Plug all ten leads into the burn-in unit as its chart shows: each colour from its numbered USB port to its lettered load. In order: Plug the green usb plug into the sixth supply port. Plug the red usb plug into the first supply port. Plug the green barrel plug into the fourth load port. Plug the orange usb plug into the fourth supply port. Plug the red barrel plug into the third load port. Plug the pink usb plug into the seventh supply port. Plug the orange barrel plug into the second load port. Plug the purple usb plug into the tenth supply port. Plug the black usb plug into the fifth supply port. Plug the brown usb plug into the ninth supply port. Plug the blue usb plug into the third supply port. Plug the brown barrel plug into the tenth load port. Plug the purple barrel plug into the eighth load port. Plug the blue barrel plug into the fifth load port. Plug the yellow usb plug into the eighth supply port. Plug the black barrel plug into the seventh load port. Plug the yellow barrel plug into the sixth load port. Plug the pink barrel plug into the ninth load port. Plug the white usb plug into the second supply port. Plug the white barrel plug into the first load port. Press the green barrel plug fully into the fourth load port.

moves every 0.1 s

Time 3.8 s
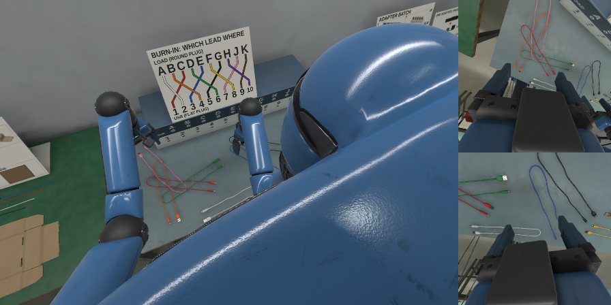C562 R516696365500600500573500568094e529652288 L426664341500600500573500568094e440630266 E457562

hold
B500498495
B501494483
B502488467
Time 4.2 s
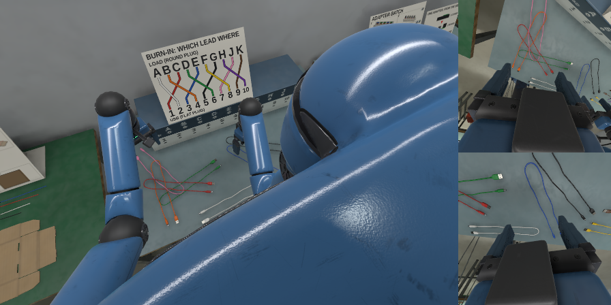C562 R517695366500600500573500568094e530652289 L426664342500600500573500568094e441630267 E457562

B503482452
B503478441
B503476435
B503476434
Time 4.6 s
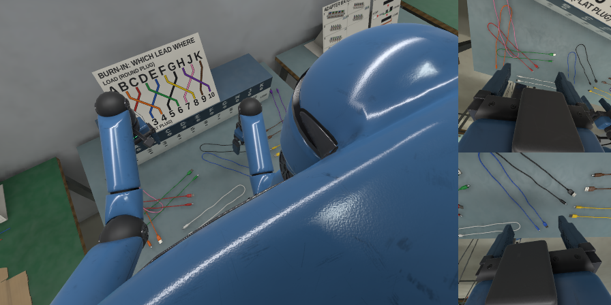C562 R516696365500600500573500568094e527652286 L426664341500600500573500568094e438629263 E457562

B503478438
B502482447
B502486460
L498499497 B501491475
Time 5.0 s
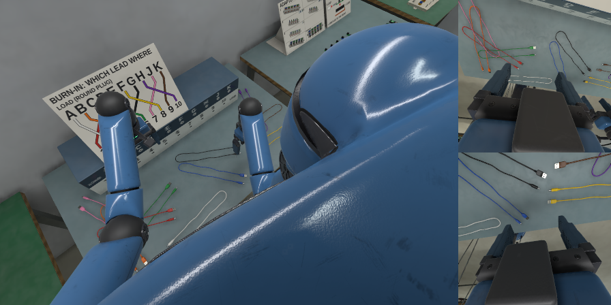C562 R516696365500600500573500568094e528652287 L425664341500600500573500568094e439629265 E457562

hold
R498499499
hold
hold
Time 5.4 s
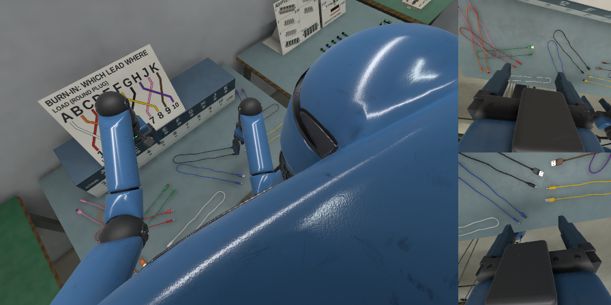C562 R516696365500600500573500568094e530652288 L426664341500600500573500568094e440629266 E457562

hold
hold
hold
R500503500 L500503500
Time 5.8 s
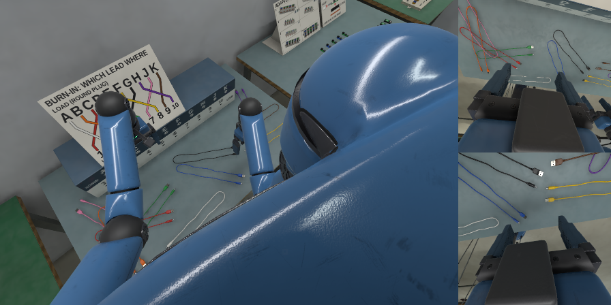C562 R516696365500600500573500568094e529652288 L425664341500600500573500568094e440629266 E457562

R499509499e500509500 L499509499e500509500
R499516499e500518500 L499517499e500518500
R500522500e500522500 L500523500e500522500
R500525501e500521499 L500525501e500522499
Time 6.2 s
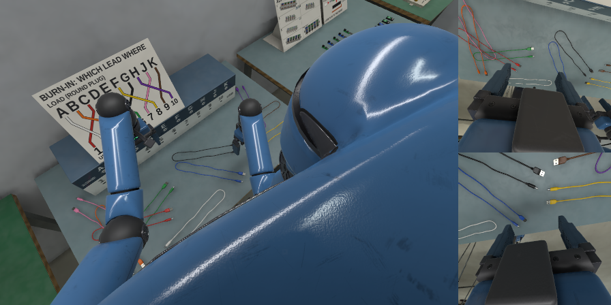C562 R516696365500600500573500568094e530652288 L426665341500600500573500568094e440630266 E457562

R501524501e500521499 L501523500e500521499
R501521500e500520500 L501520500e500521500
R500519499e500520500 L500519500e500520500
R500518499e500520500 L500519499e500520500
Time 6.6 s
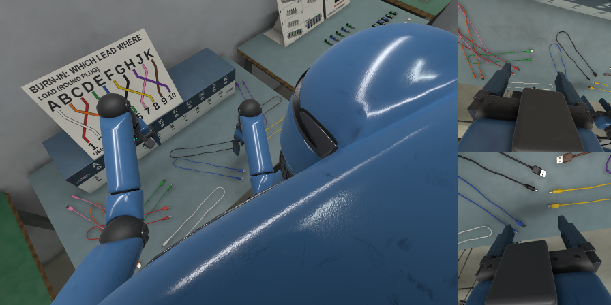C562 R516697365500600500573500568094e529652287 L426666341500600500573500568094e440630266 E457562

R500517500e500520500 L499517499e500520500
R500512500e500519501 L500512500e500518502
R500505500
hold
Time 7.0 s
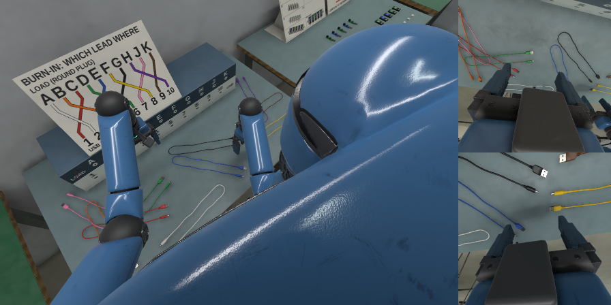C562 R516695365500600500573500568094e530652288 L426664341500600500573500568094e440630266 E457562

hold
L500501499
hold
E503500
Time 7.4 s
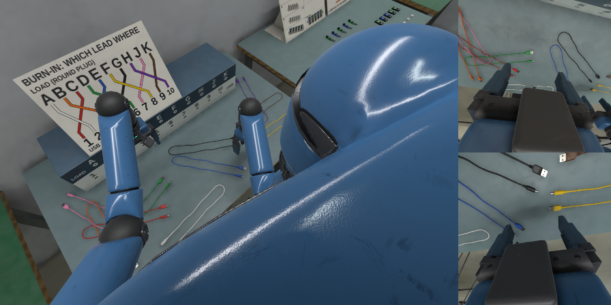C562 R516696365500600500573500568094e530652288 L426664341500600500573500568094e440629267 E457562

E520500
E550500
E584500
E609501
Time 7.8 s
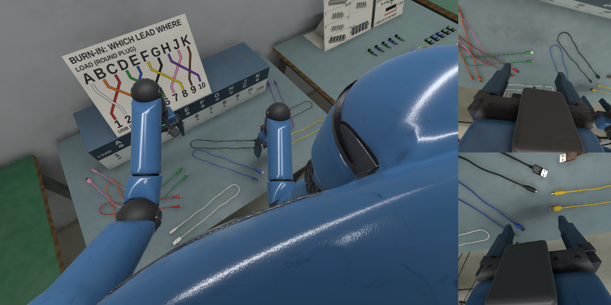C562 R539696360500600500584500554094e538652282 L445664353500600500584500554094e447629276 E467562

E619501
E612501
E588500
E553500
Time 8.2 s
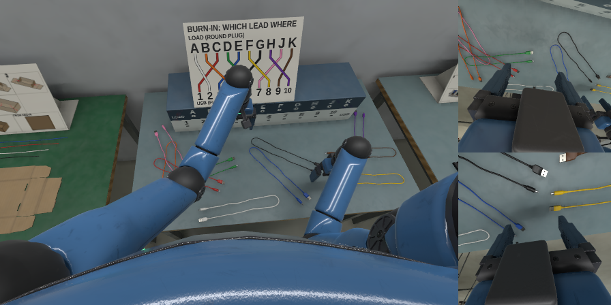C562 R593696328500600500600500509094e555652259 L506664365500600500600500509094e472629296 E495562

hold
hold
hold
hold
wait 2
